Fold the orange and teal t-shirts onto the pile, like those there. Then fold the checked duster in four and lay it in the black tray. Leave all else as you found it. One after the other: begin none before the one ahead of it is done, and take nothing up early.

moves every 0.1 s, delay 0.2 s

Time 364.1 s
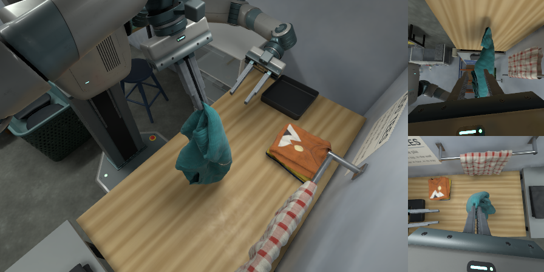C555 R498595339530593477420512441005e417551297 L527630381439537430579517441047e534621505

R497501499506513497500 L490499493494503497500
R497500499505512498500 L490500493495502497500
R497500499505511498500 L491499493495502497500
R497500499504511498500 L491499494495502497500
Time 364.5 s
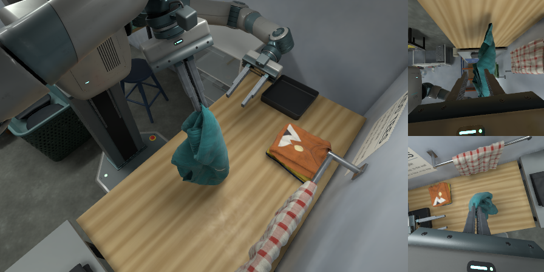C555 R498595339530593479412518456005e417551296 L524631378438534429577509437050e534623504

R498500499504511498500 L491499494495502497500
R498500499504510498500 L491499494496502498500
R498499499503507498500 L493499496
R498499499502504499500 L496499498499501499500
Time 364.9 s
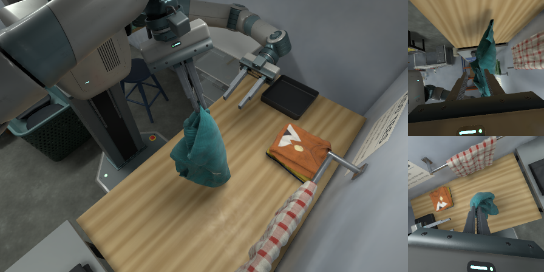C555 R497596339529593480408522469005e416552296 L521631376437532429576503435050e534625503

hold
R498499500
hold
hold
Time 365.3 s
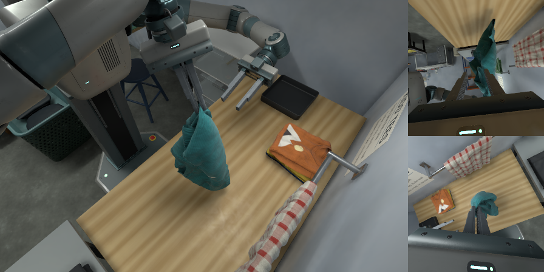C555 R497596338529594481406524475005e416552296 L520631375437531429575500433050e534626502

hold
hold
hold
hold
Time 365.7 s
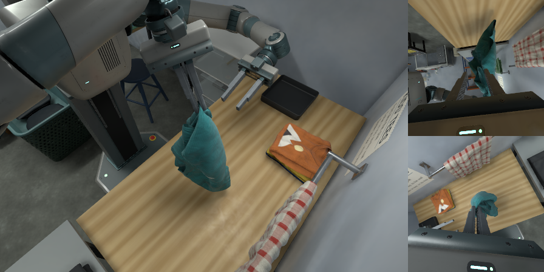C555 R497596338529594481406524476005e416552296 L520631375437531429575500433050e534626502

hold
hold
hold
hold
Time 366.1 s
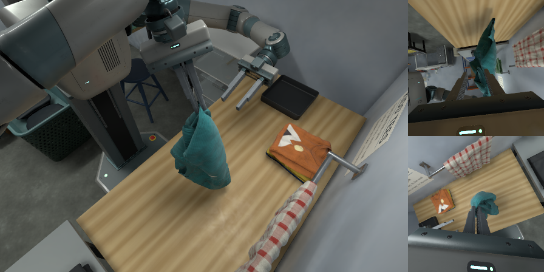C555 R497596338529594481406524475005e416552296 L520631375437531429575500433050e534626502

hold
hold
hold
hold
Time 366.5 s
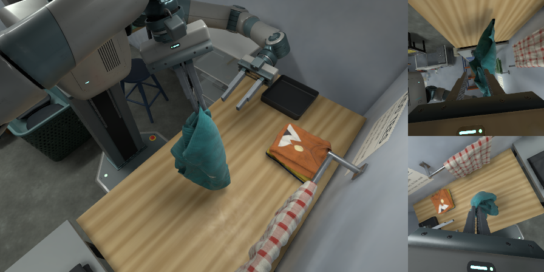C555 R497596338529594481406524475005e416552296 L520631375437531429575500433050e534626502

hold
L492499493501497502497
L485499486502494504500e501499499
L477499478504490507496
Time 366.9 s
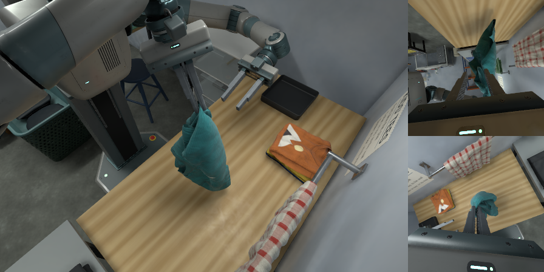C555 R497596338529594481406524475005e416552296 L520631375437531429575500433049e534626502

L473499473505487508492
L471499470506486509500
L470499469506486510497
L473498472505487509500
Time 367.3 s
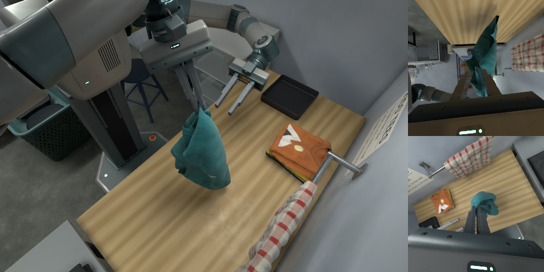C555 R497596338529594481406524475005e416552296 L513631367443530423582510443039e535626502

L477498478504490507500
L485498486502493504500
L492499494501497502500
hold
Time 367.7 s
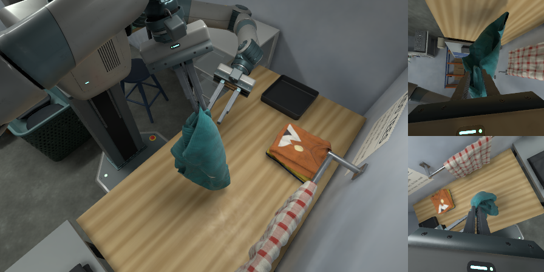C555 R497596338529594481406524475005e416552296 L504631358452530418587521456036e536625498

hold
L499499500
hold
hold
hold
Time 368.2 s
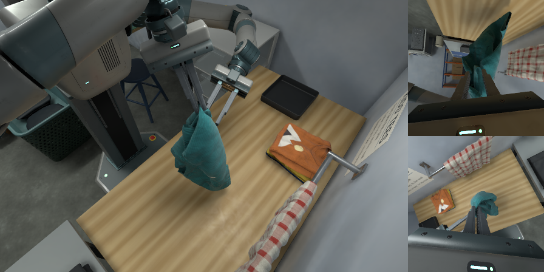C555 R497596338529594481406524475005e416552296 L503631358453530417588523458036e536624497

hold
L496501492e503500491
L493504484
L489505477
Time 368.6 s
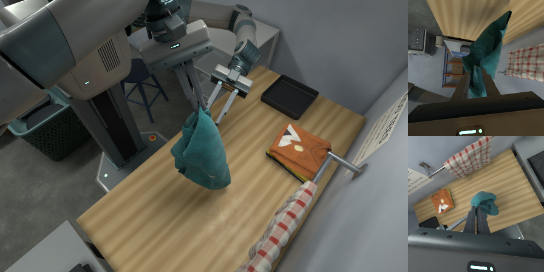C555 R497596338529594481406524475005e416552296 L503631357453530417588523458036e537624497

L487506475
L487505477
L488505481
L490503486
